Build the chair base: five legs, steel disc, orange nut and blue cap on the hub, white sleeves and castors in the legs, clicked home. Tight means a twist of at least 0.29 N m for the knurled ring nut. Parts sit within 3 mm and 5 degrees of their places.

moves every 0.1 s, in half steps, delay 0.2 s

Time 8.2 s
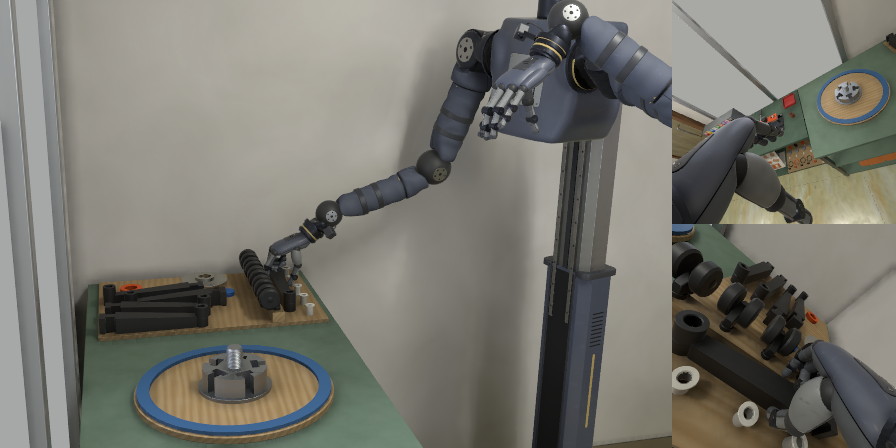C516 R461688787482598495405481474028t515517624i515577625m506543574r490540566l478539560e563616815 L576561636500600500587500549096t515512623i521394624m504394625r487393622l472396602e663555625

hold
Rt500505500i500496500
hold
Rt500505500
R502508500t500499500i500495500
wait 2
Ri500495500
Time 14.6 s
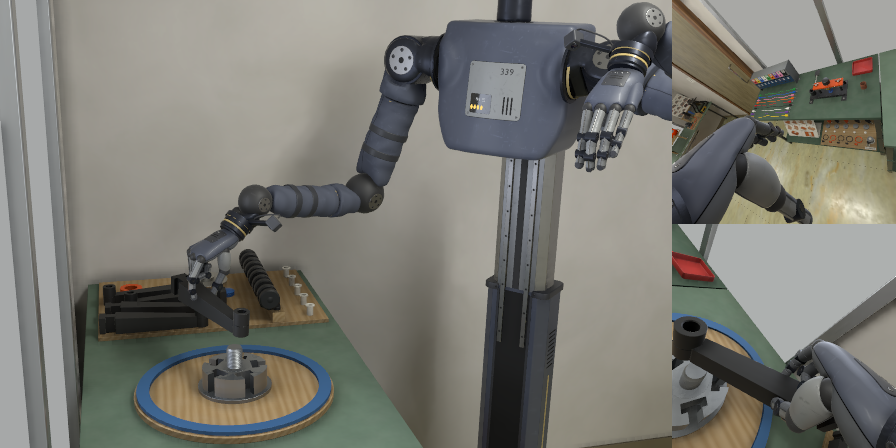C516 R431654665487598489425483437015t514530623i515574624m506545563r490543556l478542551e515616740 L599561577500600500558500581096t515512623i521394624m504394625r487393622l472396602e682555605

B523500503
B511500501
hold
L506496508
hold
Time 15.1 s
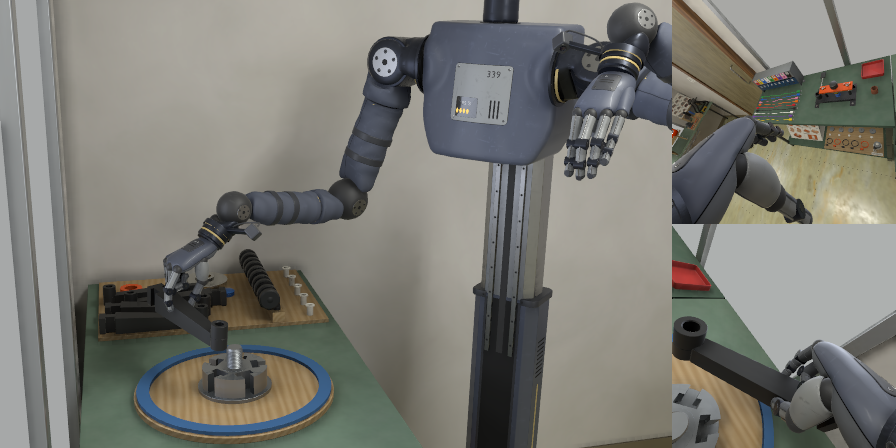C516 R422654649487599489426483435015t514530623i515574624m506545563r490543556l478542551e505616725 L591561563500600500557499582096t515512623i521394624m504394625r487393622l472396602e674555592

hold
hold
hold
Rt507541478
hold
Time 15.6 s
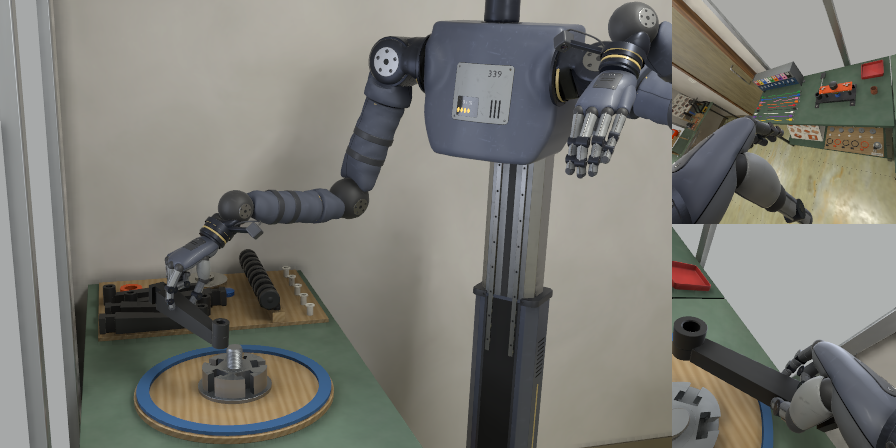C516 R423653650487598489425483436015t514530623i515574624m506545563r490543556l478542551e505616725 L592561564500600500557500582096t515512623i521394624m504394625r487393622l472396602e674555592

hold
R518484501500490500500
R537472499500478500500
R561460503500466500500
R581454504498456500500
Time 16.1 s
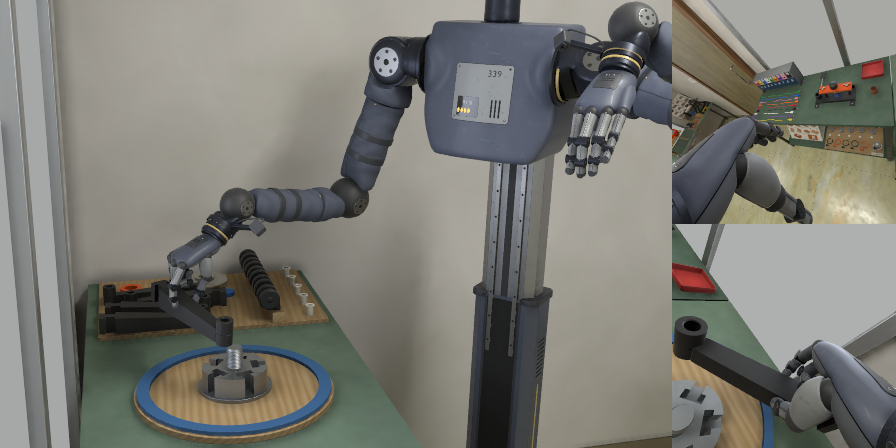C516 R425651650487598488429483432015t515530623i515574624m506545563r490543556l478542551e505616727 L592561564500600500557500582096t515512623i521394624m504394625r487393622l472396602e674555592

R590450504498450500500
R592452503498448500500
R592454503499448498500
R593456501500448498500
R591456500500448498500e478474538
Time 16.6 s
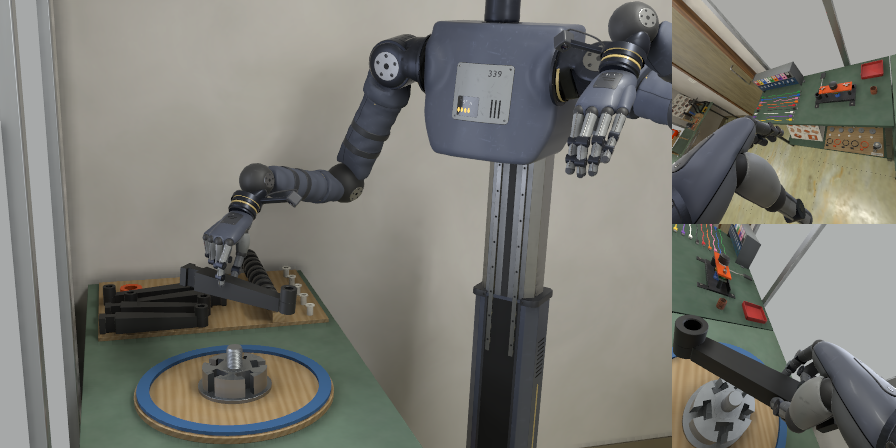C516 R448639651493598483464481409015t515530623i515574624m506545563r490543556l478542551e503612744 L592561564500600500557500582096t515512623i521394624m504394625r487393622l472396602e674555592

R590456502499448498500
R590460502499448498500
R584464503500452498500
R567474503500462498500
R548486500499472498500
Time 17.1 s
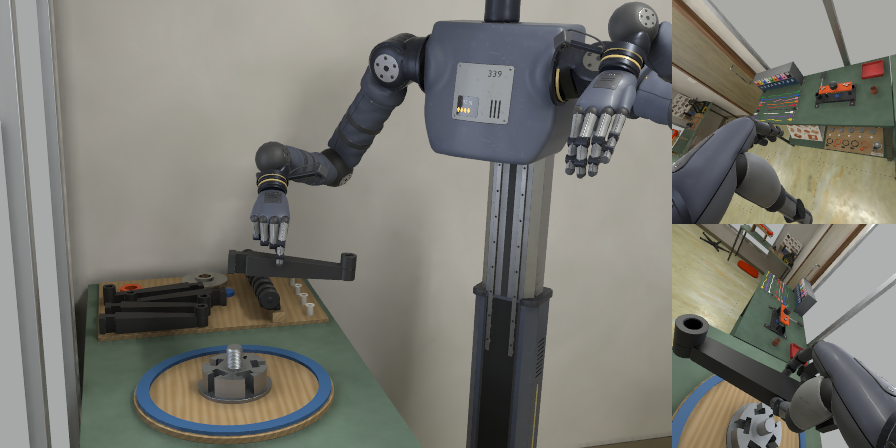C516 R473628652502598482510482402015t515530623i515574624m506545563r490543556l478542551e496604754 L592561564500600500557500582096t515512623i521394624m504394625r487393622l472396602e674555592

R523494500
R506498500500496500500
R500498500
hold
R500498502500500498500
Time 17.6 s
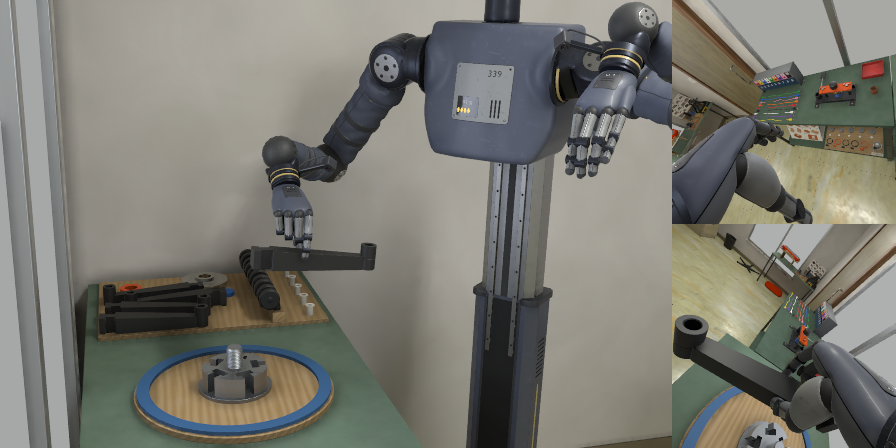C516 R481626652505598482526482405015t515530623i515574624m506545563r490543556l478542551e493602756 L592561564500600500557500582096t515512623i521394624m504394625r487393622l472396602e674555592

R500504500e502510499 L500506500e500506500
R500516500e503520497 L500518500e500518500
R500528500t508541478i511445469e500532500 L502530500e500530500
R500538500e500540500 L500538500e500540500
R500546500e502542500 L500548500e503542503
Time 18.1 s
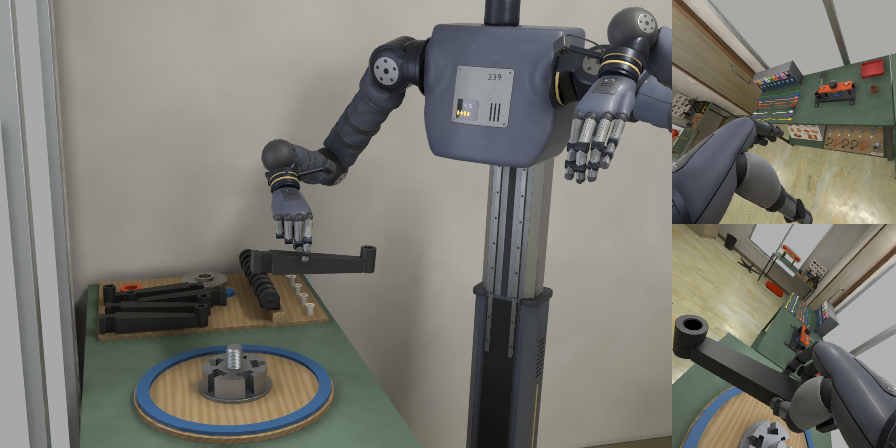C516 R481629652506598483526482405015t515530623i515574624m506545563r490543556l478542551e493604755 L592564564500600500557500582096t515512623i521394624m504394625r487393622l472396602e674556593

R500550500e504542501 L500552500e507540506
R500544500e502540500 L502546500e503540503
R502536500t503542477e500538502 L501536502e498540500
R500534500e500538502 L500536502e498538500
R500534500e500538500 L500538500e498538500
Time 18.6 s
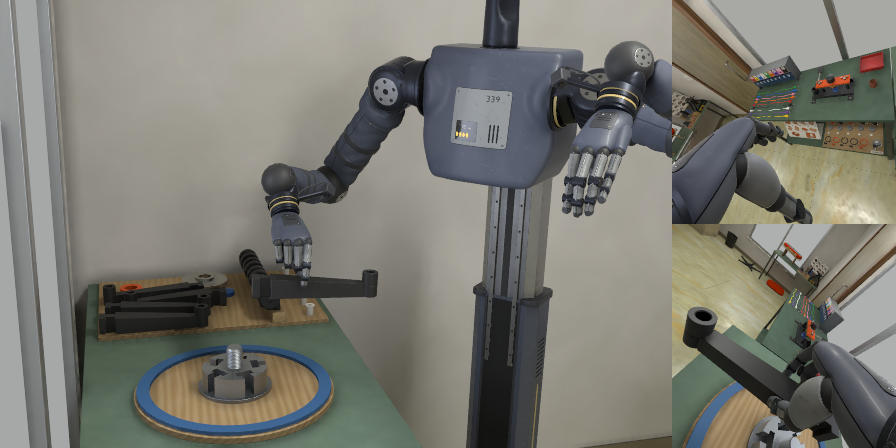C516 R481641652506598483526482405015t519529623i514573624m506545563r490543556l478542551e494615755 L592576564500600500557500582096t515512623i521394624m504394625r487393622l472396602e675567593

R500536500e500538500 L500538500e502538500
R500536500e500538502 L500536500e500536500
R502538500t502542478e500538502 L502538500e500538500
R501534502e500538502 L502536500e498540500
R500536502e500540500 L500538500e500538500
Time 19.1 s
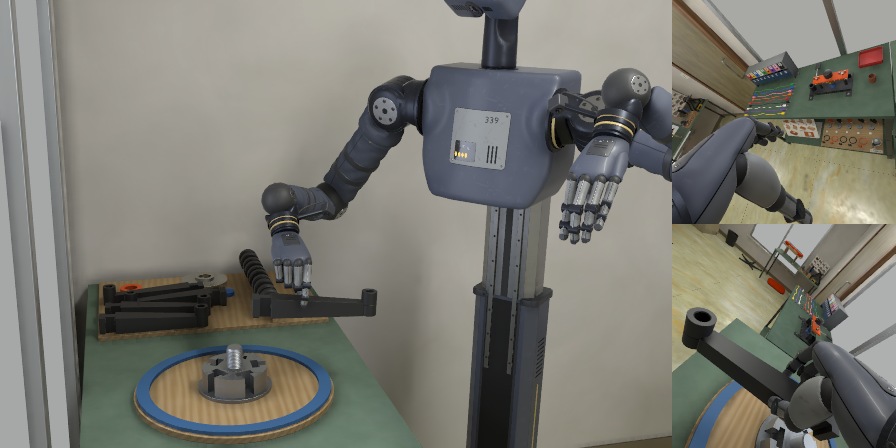C516 R481652652506598483526482405015t518529623i514573624m506545563r490543556l478542551e494625755 L592587564500600500557500582096t515512623i521394624m504394625r487393622l472396602e675578593

R500536500e498540500 L500538500e499538498
R500538500e498540500 L500540500e498542500
R500538500e500540500 L500540500e500542500
R500536500e500540500 L500538502e500540500
R500530500e496538499 L501530502e497538497
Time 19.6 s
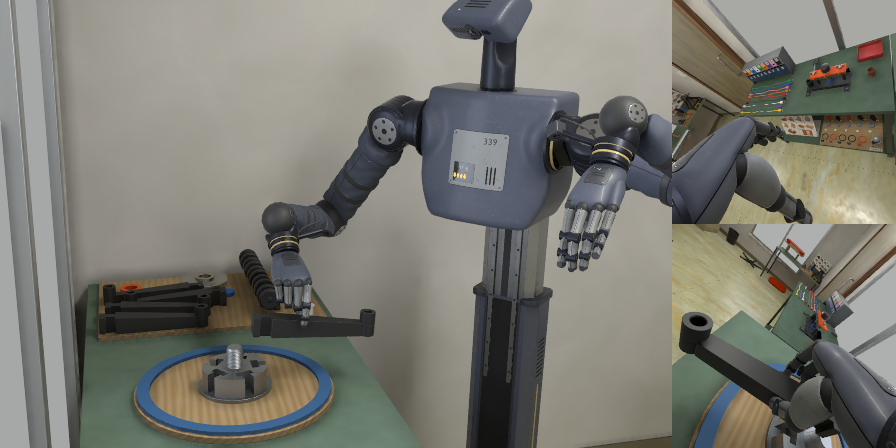C516 R481662652506598483526482405015t516529623i514573624m506545563r490543556l478542551e494636755 L592598564500600500557500582096t515512623i521394624m504394625r487393622l472396602e675588593

R500518500e494530500 L502520500e493532494
L500508500
hold
hold
hold
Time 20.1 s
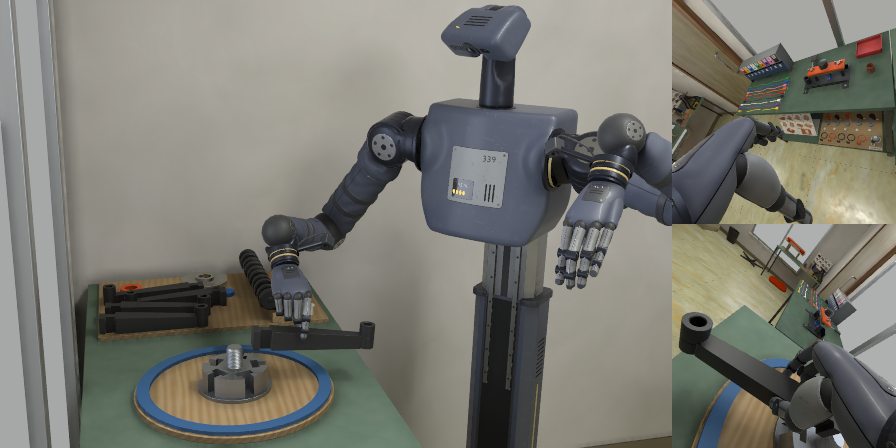C516 R481668652506598483526482405015t516529623i514573624m506545563r490543556l478542551e493645755 L592603564500600500557500582096t515512623i521394624m504394625r487393622l472396602e674597592

hold
R498510501503498497500
R495520503504496493500
R495522505504494491500t503541478i511445469
R495520505506494491500
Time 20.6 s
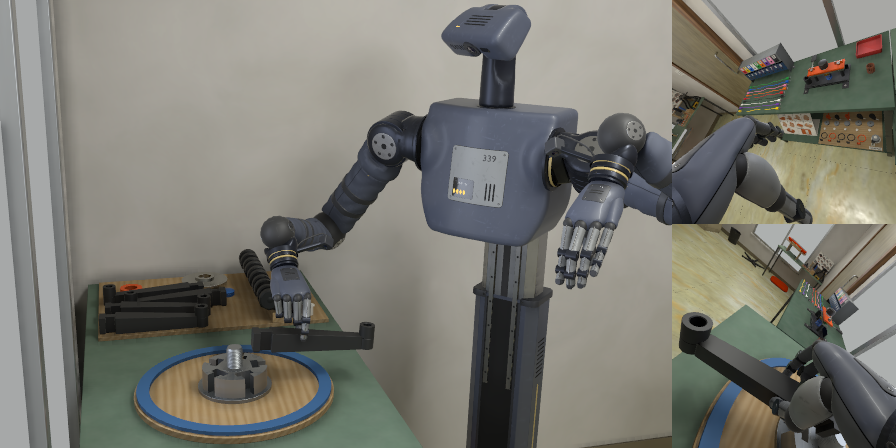C516 R481669652507598484527482405015t516529623i514573624m506545563r490543556l478542551e493644755 L592603564500600500557500582096t515512623i521394624m504394625r487393622l472396602e674597592

hold
R500502500
hold
hold
R500498500500508498500
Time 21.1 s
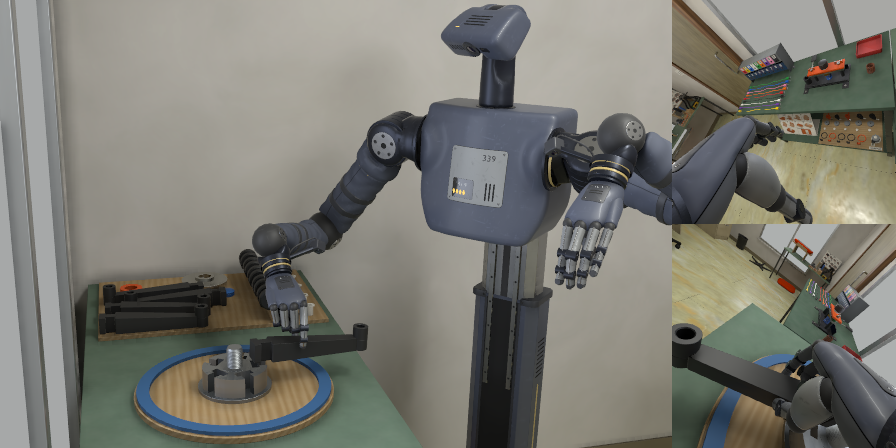C516 R480673653513598488529484406015t511530622i515574624m506545563r490543556l478542551e491644754 L592603564500600500557500582096t515512623i521394624m504394625r487393622l472396602e674597592

R502500500501516494500
R502500500500518494500t510540478i510444468
R501498502500514494500
R501498502501508496500
hold
